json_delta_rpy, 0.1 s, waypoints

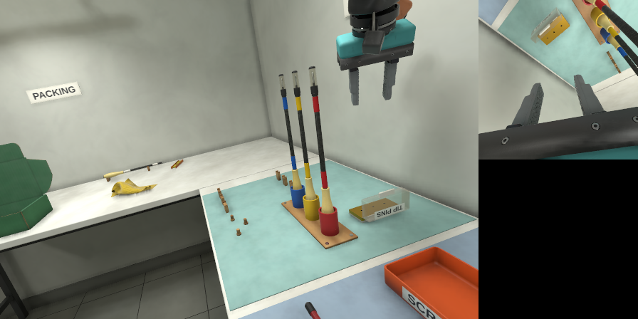R 715 166 1027, 26 31 -92, -80 60 -2, 46. Base. Camera 293 -201 1092, 31 91 -28, 91 -37 -20

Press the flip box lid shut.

{"arm": {"position": {"x": 48.0, "y": -19.7, "z": -108.3}, "rotation": {"roll": -1.5, "pitch": 1.8, "yaw": 23.7}}, "base": {"forward": -0.1, "left": -0.2, "turn_left": 0.0}}
